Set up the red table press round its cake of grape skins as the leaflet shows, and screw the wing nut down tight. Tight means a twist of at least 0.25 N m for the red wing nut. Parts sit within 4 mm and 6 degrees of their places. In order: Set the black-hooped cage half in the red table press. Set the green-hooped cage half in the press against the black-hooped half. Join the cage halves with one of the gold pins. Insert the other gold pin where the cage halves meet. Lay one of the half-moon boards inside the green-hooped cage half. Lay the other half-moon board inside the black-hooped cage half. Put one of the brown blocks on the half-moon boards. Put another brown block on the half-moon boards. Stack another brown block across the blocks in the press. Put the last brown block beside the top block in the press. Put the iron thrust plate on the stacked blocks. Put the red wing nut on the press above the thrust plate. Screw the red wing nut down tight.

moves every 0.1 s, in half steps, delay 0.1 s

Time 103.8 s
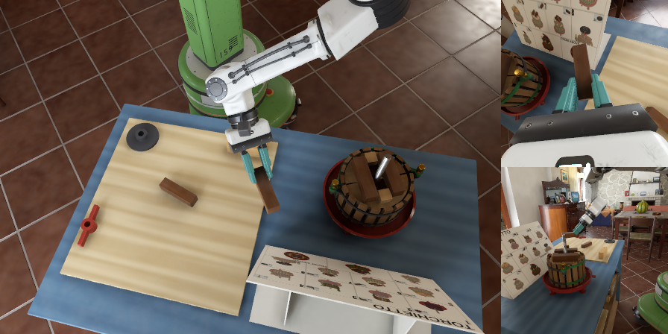C563 R493710346526569433407500464029e545622391

R563488489498462499500
R561486488498462499500
R560486489500462500500
R562488490500460500500
R562488490501460498500
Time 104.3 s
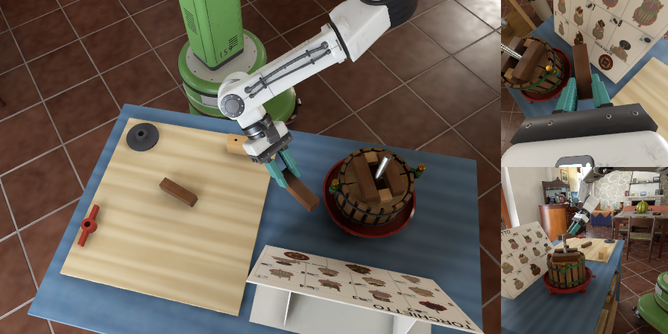C563 R509707343548569447426500433029e549623393

R562488490501462498500e508502503
R562488490500462500500e509500504
R563488491498462499500e511502505
R562490493498462499500e511506505
R562490493500462500500e509508501
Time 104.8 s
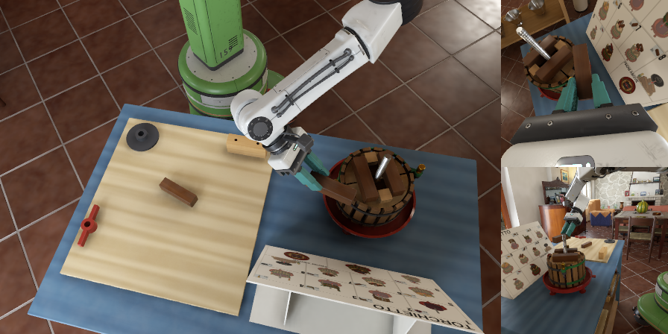C563 R526704341565569468455501411029e552624394

R562490493500462500500
R561492495500462500500
R562494498498462499500
R562496500498462499500
R563500503500462500500
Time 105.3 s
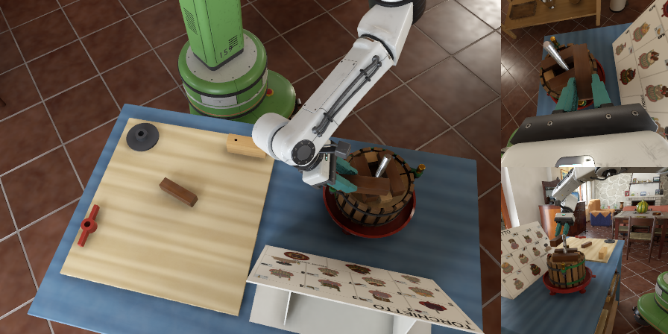C563 R543702339572569492489500401029e555626395

R559502505500464500500
R548502508501470498500
R533504508501480498500
R516502505500490500500
hold
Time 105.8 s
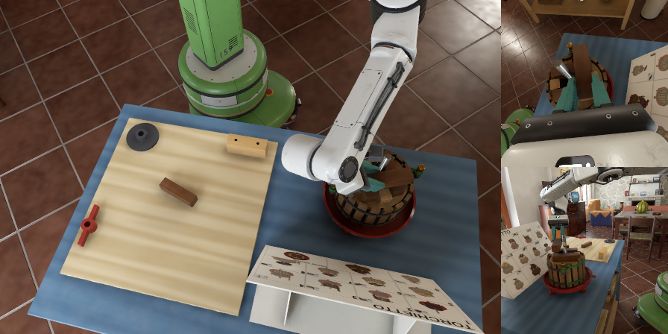C563 R556703341571569512516501401029e557630397

R500498500
hold
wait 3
R501510503
R499520504498498499500e496506499
R499524504
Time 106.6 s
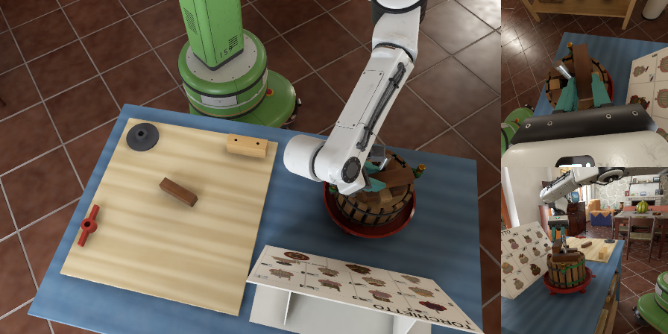C563 R556705341571569512516501401029e557631397

R499520502
R499514502
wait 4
R500500500500500500510
R500500500500500500507
hold
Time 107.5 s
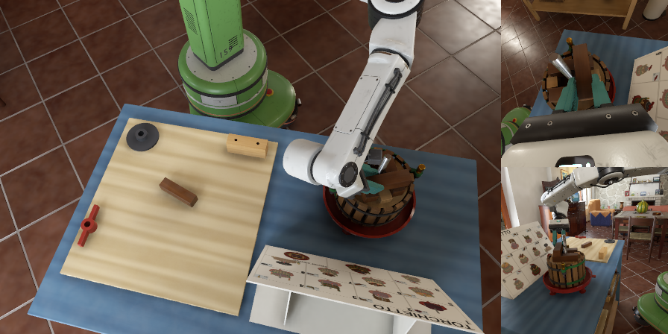C563 R556708342571569512517500401029e556633397

hold
R500498500
hold
hold
hold
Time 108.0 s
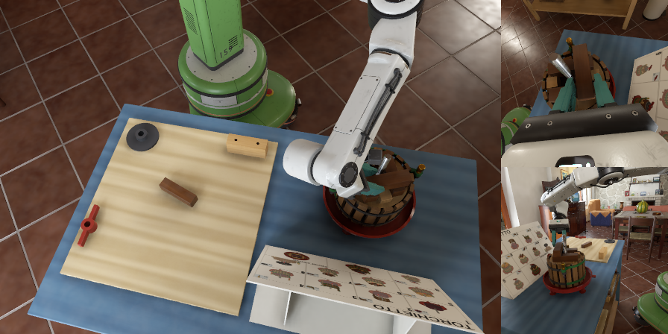C563 R556708342571569512517500401036e556633397

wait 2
R482484498
R463470495500500500514
R442476490499502504500
R426494489499504509500
R405512488498508513500
